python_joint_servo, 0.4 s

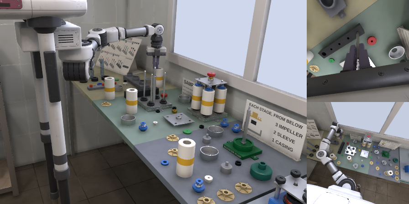R joints -63 101 90 66 80 94 107, 795 310 175, 0 0 -100, 94 -35 0, 7. Torso joints 664. Base. Camera -38 -1109 588, 47 80 -36, 87 -49 4
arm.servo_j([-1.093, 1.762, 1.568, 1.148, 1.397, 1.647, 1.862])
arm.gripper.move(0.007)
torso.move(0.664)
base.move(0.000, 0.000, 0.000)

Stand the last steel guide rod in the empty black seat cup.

arm.servo_j([-1.095, 1.848, 1.512, 1.160, 1.336, 1.727, 1.797])
arm.gripper.move(0.004)
